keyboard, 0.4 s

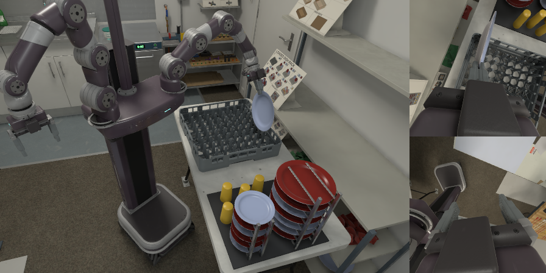R -529 593 645, 0 100 0, -70 -1 -72, 94. L 336 753 1285, 33 80 -50, -89 7 -46, 3. Base. Camera 1083, 2 65 76, 100 -3 0

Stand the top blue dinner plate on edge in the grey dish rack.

L> f12 w4 i1 e1 l1 x3
